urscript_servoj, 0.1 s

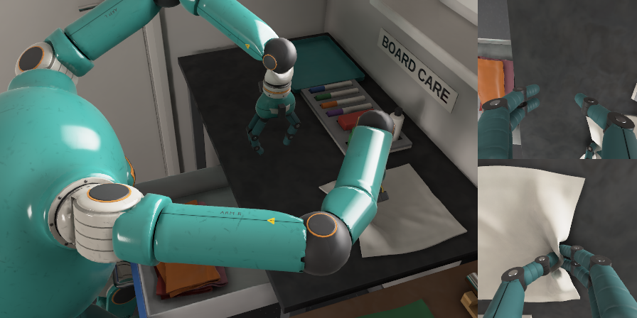R joints 104 65 -68 82 90 -89 -130, 606 -255 826, 3 0 -100, -99 17 -2, 0, tips 0 -7 142, 12 9 145, -12 9 145. L joints 146 34 -109 82 -55 71 56, 517 -33 890, -1 0 -100, 99 -17 -1, 54, tips 0 36 146, 12 -35 147, -12 -35 147. Torso joints 357. Base. Camera 56 -749 1622, 34 65 -68, 89 -46 -1
servoj([1.8140, 1.1342, -1.1842, 1.4260, 1.5668, -1.5578, -2.2681]) # right
rq_move(255) # right
set_thumb([0.000, -0.007, 0.142]) # right
set_index([0.012, 0.009, 0.145]) # right
set_middle([-0.012, 0.009, 0.145]) # right
servoj([2.5442, 0.5905, -1.9069, 1.4292, -0.9608, 1.2338, 0.9794]) # left
rq_move(145) # left
set_thumb([0.000, 0.036, 0.146]) # left
set_index([0.012, -0.035, 0.147]) # left
set_middle([-0.012, -0.035, 0.147]) # left
set_torso([0.357])
set_base([0.000, 0.000, 0.0000])

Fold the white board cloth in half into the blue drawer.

servoj([1.8110, 1.1414, -1.1825, 1.4438, 1.5676, -1.5572, -2.2580]) # right
set_thumb([0.000, 0.009, 0.134]) # right
set_index([0.012, -0.006, 0.138]) # right
set_middle([-0.012, -0.006, 0.139]) # right
rq_move(144) # left
set_index([0.012, -0.036, 0.147]) # left
set_middle([-0.012, -0.036, 0.147]) # left
